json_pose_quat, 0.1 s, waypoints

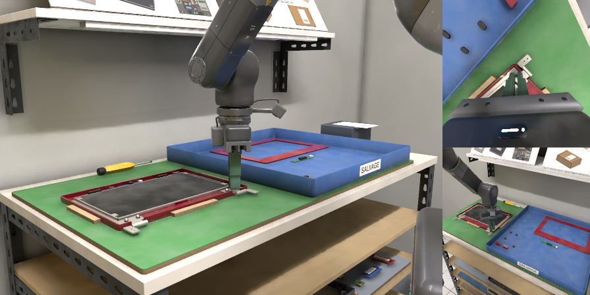R 505 -224 828, 0 0 -100, -53 85 0, 5. Base. Camera 179 532 1064, 42 -89 -20, -91 -42 0
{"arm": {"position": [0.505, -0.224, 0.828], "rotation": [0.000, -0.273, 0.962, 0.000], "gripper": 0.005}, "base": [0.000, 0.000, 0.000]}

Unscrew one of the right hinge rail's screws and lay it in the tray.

{"arm": {"position": [0.506, -0.225, 0.829], "rotation": [-0.001, -0.505, 0.863, 0.001], "gripper": 0.000}}
